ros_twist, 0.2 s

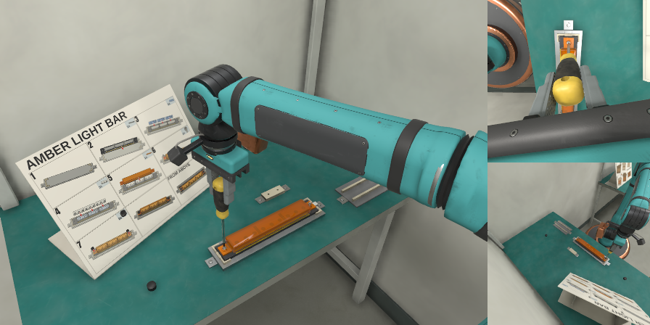R 499 96 203, 0 0 -100, 99 16 0, 31. Camera 26 399 732, 62 -47 -63, -61 -79 -1

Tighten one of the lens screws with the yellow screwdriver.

twist: {linear: {x: 0.004, y: 0.000, z: 0.001}, angular: {x: 0.00, y: 0.01, z: 2.01}}
gripper: {position: 0.022}
